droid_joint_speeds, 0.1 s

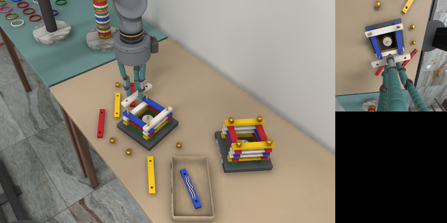R joints -21 32 57 90 -9 38 28, 618 -20 134, 1 0 -100, -75 -66 -1, 27. Torso joints 863. Camera 256 -592 760, 45 51 -73, 78 -63 4

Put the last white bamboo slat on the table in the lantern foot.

[-0.01, 0.01, 0.06, 0.00, 0.02, -0.07, 0.02, 0.86, 0.000]
